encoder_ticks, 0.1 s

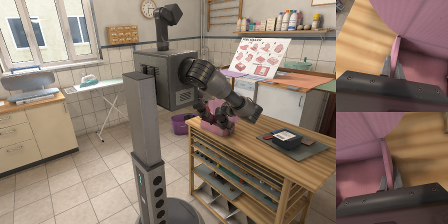R joints 49 17 -88 86 -38 -63 121, 536 -76 874, 54 2 -84, 5 -100 0, 9. L joints 62 21 -107 93 -43 -59 148, 537 134 890, 57 3 -82, 5 -100 0, 9. Torso joints 925. Base. Camera -545 -894 1609, 51 76 -40, 82 -57 -6
2600,2247,1048,3028,1614,1335,3422,9,2753,2284,831,3101,1554,1374,3732,9,925,0,0,2048

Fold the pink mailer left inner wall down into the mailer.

2610,2249,1012,3026,1663,1349,3401,0,2741,2272,807,3056,1611,1392,3700,4,924,0,0,2048
